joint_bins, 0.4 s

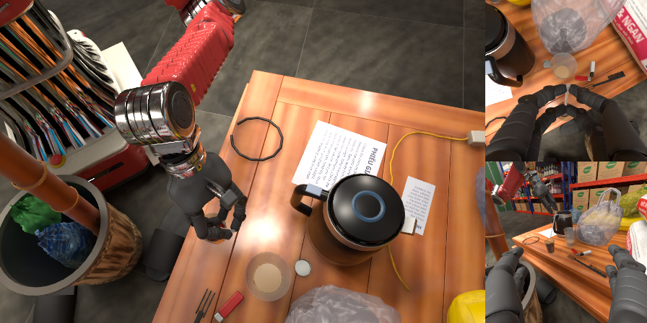R joints 50 26 -10 70 106 -81 3, 652 -185 262, 16 96 -21, 98 -17 -3, 126, tips 18 -74 147, 18 74 147, -18 74 147, -18 -74 147. L joints 55 34 -30 112 29 -95 143, 653 253 278, 44 3 -90, 26 -96 10, 1, tips 18 10 146, 18 -6 146, -18 -5 146, -18 6 146. Torso joints 61. Camera 783 260 802, -37 13 -92, 49 87 -7

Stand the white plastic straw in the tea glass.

128 128 128 128 128 128 128 255 128 128 128 128 128 128 128 128 128 128 128 128 113 128 119 122 115 150 133 0 128 128 128 128 128 128 128 128 128 128 128 128 128
